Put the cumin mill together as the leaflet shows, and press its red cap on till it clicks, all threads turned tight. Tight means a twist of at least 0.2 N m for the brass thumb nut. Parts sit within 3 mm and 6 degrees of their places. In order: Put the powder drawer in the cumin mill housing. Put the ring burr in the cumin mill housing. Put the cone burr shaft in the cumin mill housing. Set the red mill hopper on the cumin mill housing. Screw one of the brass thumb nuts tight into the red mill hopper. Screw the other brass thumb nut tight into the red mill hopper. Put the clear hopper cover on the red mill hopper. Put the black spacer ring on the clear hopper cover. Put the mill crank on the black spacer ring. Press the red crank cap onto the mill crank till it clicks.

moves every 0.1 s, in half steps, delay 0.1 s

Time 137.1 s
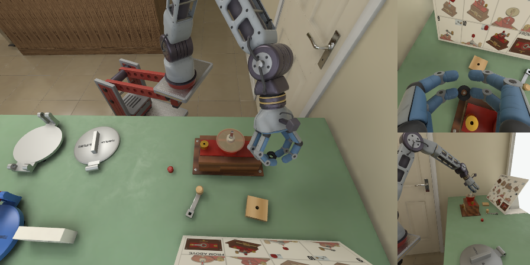C554 R546611310515580442403500475015t518484631i518515630m482518632r482482632e491522423

R426442540m500486493
R426448540500498500500m500486493r500514493
R431462536r500514492
R440476531m500485492r500515492
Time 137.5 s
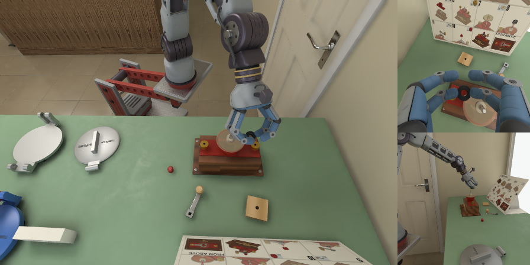C554 R530599318516580442403501474015t518484631i518515630m482518631r482482632e481516437

R462498520501500502500
R482514510r500516491
R494518502m500484492
R498510501
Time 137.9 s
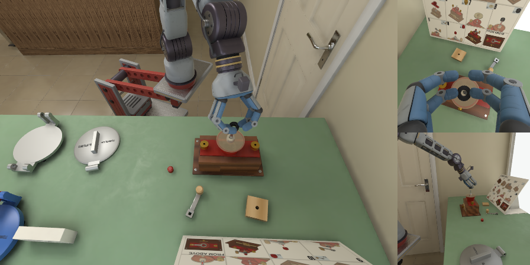C554 R523599322516580442403500474015t518484631i518516630m482518631r482482631e479515440

R498504501r500517491
R500502500m500483491r500517490
Rr500518490
R500502500
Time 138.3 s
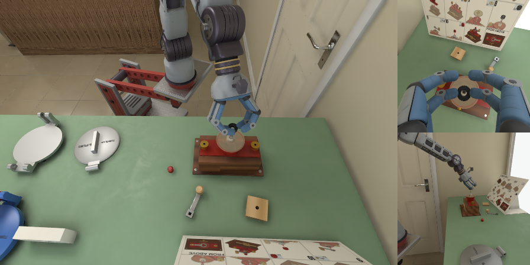C554 R523600322516580443403500474015t518484631i518515630m482518631r482482631e479515440

Rm500482491r500518489
Rr500519489
hold
Rm500481491
Rm500481490r500520488
R500506500
R500512500m500480490
R500514500r500521488
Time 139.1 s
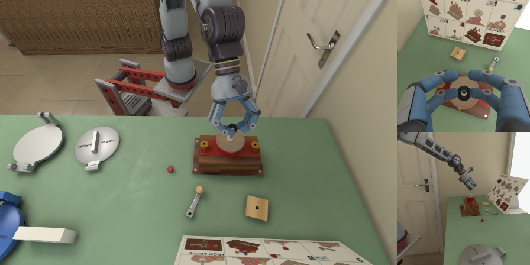C554 R523601322516580443403500474015t518484631i518516630m482518631r482482631e479515439

R500512500r500521487
R500512500m500479489r500522487
R500510500r500522486
R500506500
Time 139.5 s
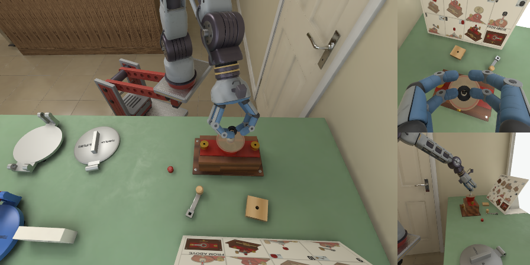C554 R523604322516580443403500474015t518484631i518516630m482518631r482482631e479515438

Rm500478489r500523486
hold
Rm500478488r500523485
R500502500m500477488r500524485
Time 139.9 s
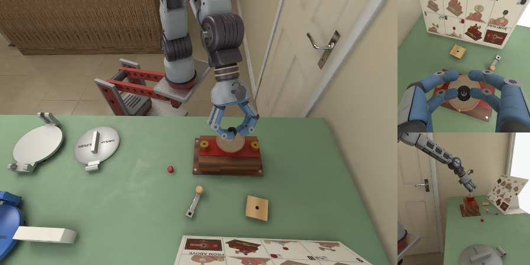C554 R523604322516580443403500474015t518484631i518515630m482518631r482482631e479515438

R500512500
R500524500m500477487r500524484
R500528500
R500524500m500476487r500525484
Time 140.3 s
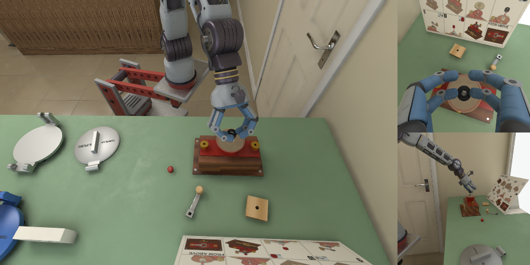C554 R523608322516580442403500474015t518484631i518516630m482518631r482482631e480516437

R500514500r500525483
Rm500476486
Rr500526483
Rm500475486
Rt500498500i500503500m500477486r500524483
Rt500494500i500506500m500481487r500521484
R502502499t500491500i500509500m500485488r500517485
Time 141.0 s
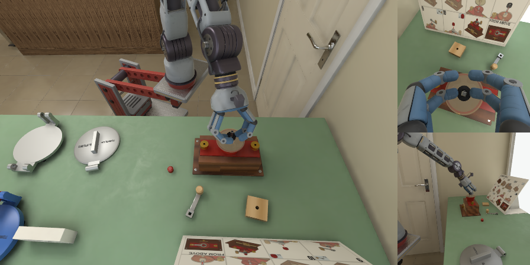C554 R523610322516580443403500474018t518483631i518517630m482518631r482482631e480516436

Rt500489500i500511501m500490490r500512487
R500502497t500491501i500509501m500493492r500509489
Ri500506500m500495494r500507491
Rm500497497r500505494
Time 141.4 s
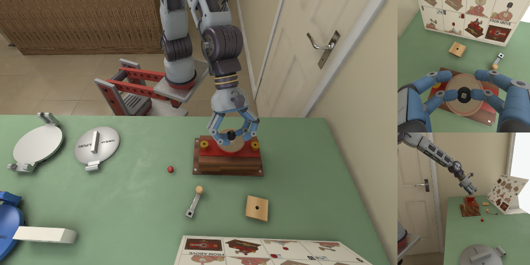C554 R523610322516580443403500474041t518471631i518528631m482519626r482481626e481516435

Rm500499499r500503497
Rt500500499m500501500r500502498
Rm500502501r500499500
Rm500503502r500498502
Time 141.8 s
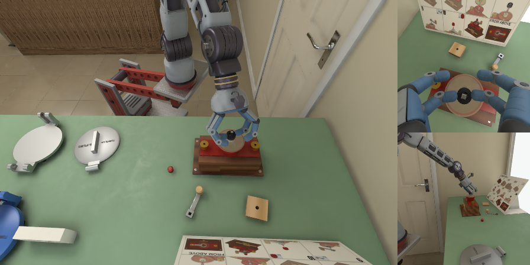C554 R523610322516580442403500474044t518470631i518530631m482521626r482481624e481516435

Rm500504503r500496503
Rm500506504r500493505
Rm500506503r500492504
Rm500505502r500493503
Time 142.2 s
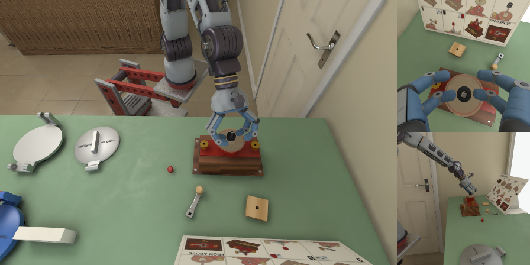C554 R523610322516580443403500474044t518470631i518530631m482526629r482475628e481516435

hold
Rr500498501
hold
R500492500
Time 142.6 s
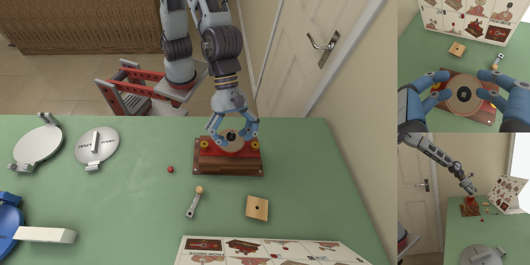C554 R523610322516580443403500474044t518470631i518530631m482530631r482470630e481516435

R500472500
R499452498502500499500
R496442495502502499500
R487452485506506498500
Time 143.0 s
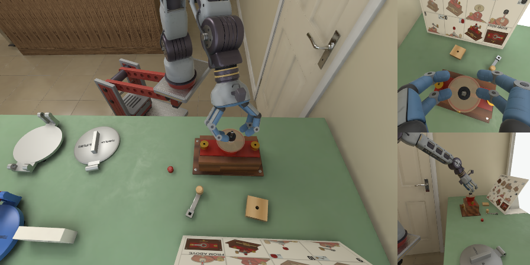C554 R522602321516581443403501475044t518470631i518530631m482530631r482470631e479515438

R473476468513510497500
R461504452520516496500
R456522446525520495500
R456534446527522495500
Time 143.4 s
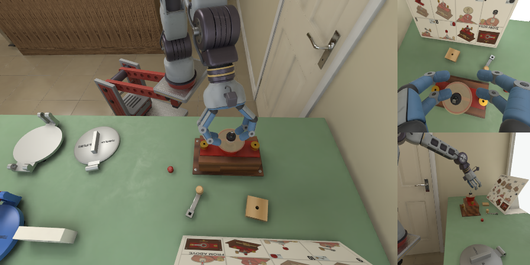C554 R515601313513587452401507485044t518470631i518530631m482530631r482470631e480518429

R457542447527524495500
R460546450529526496500
R461546452527526498500
R461548452526526499500
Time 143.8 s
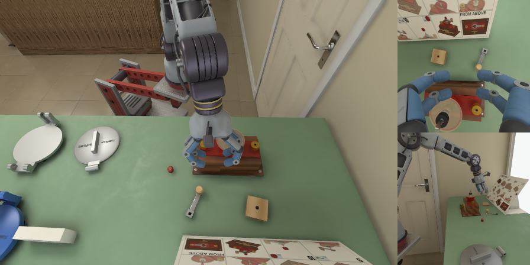C554 R506610303509595470401511505044t518470631i518530631m482530631r482470631e481526411

R462550453527528501500
R464554455527528501500
R467556455525526502500
R465558456524526503500
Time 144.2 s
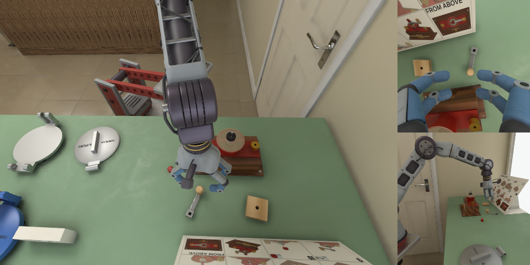C554 R498621293504599487404507527044t518470631i518530631m482530631r482470631e480539393

R466566458522524505500
R470568462518520506500
R483558477
R493540492
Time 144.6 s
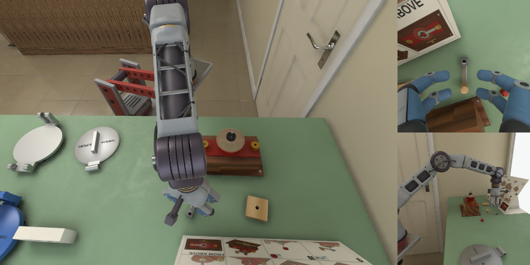C554 R492635286500600500408500540044t518470631i518530631m482530631r482470631e480554379

R499520498500500500500
R499512498
hold
hold
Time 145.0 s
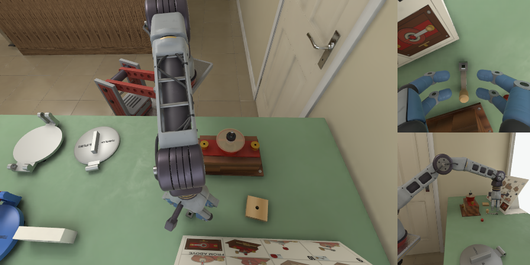C554 R492638286500600500408500540044t518470631i518530631m482530631r482470631e480555378

R500500500
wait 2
R502516499t500504500i500497500m500497500r500503500
R503534497t500506500i500495500m500495500r500505500
R503544497500502500500i500495500r500505500
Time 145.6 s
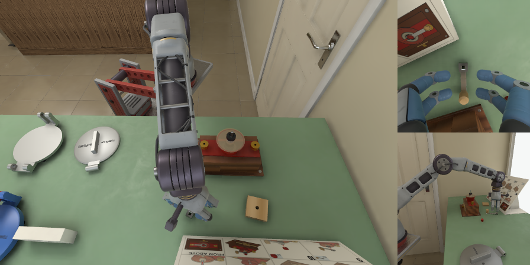C554 R492642286500600500408500540039t518473631i518528631m482527631r482472631e480556377

R502540499t500503499i500494498m500494498r500506498
R500534500t500498500i500499500m500499500r500501500
R500524500t500498500i500499500m500499500r500501500
R500512500t500504498i500492497m500492497r500508497
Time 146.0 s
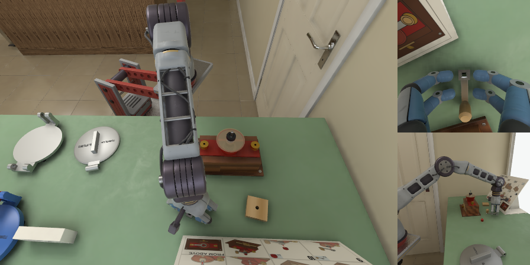C554 R492649286500600500409500541034t518474630i518524630m482524630r482476630e480558375

Rt500502500i500501500m500501500r500499500
Ri500502501r500498501
Rm500505502
Rt500501501i500499501m500499501r500501501
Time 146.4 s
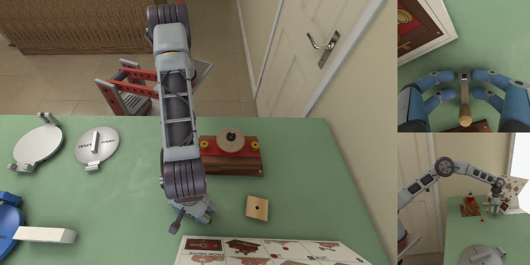C554 R492649286500600500409500541031t518476630i518524630m482524630r482476630e480558375

Rt500505500i500495500m500494500r500505500
Rt500508500i500491500m500490500r500509500
Rt500510500i500489500m500489500r500511500
Rt500500499i500498499m500498499r500502499
